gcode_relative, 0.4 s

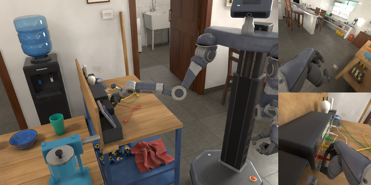R 543 -636 41, 48 -20 -86, -39 -92 0, 5, tips 17 33 106, 18 60 108, 7 45 63, -10 43 56, -22 42 51. L 450 269 151, 58 -58 -57, -71 -70 0, 12, tips 17 -28 107, 18 -67 107, 6 -43 74, -10 -40 66, -22 -40 59. Base. Camera 1265 475 815, -59 -66 -46, -73 69 -6

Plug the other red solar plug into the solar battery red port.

T1 G91 G1 X-18.4 Y12.8 Z37.6 A0.1 B0.2 C1.5 S13.3
T1 M100 (thumb) 0.4 -3.4 -0.3
T1 M100 (index) -1.0 5.8 -0.1
T1 M100 (middle) 0.0 -0.4 8.6
T1 M100 (ring) 0.2 -1.4 5.3
T1 M100 (little) 0.1 -1.6 6.2
T2 G91 G1 X0.0 Y0.0 Z0.0 A0.0 B0.0 C0.0 S12.8
